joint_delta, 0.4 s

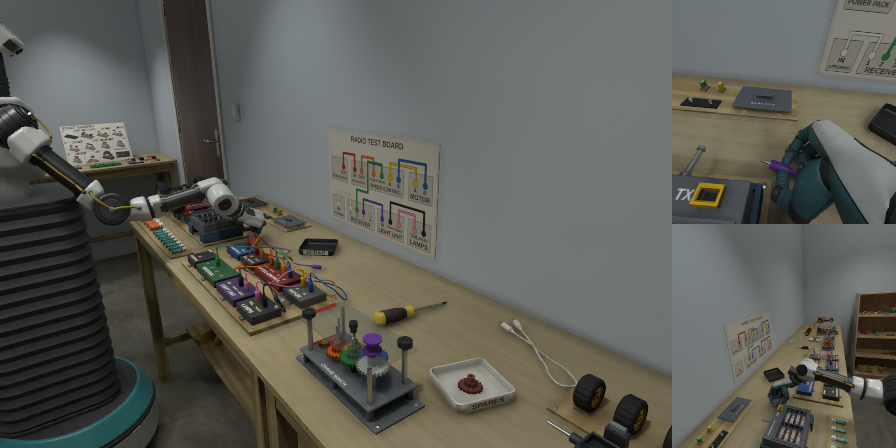R joints 35 18 66 38 -59 14, 645 -306 24, 13 50 -86, 97 -25 0, 0, tips 18 35 106, 19 56 108, 7 45 63, -10 43 56, -22 42 51. Torso joints 341. Base. Camera 34 -1727 533, 54 78 -31, 82 -57 -3

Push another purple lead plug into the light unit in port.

R475534629526467582499t501510494i502489493m500500500r500500500l500500500 B500500500
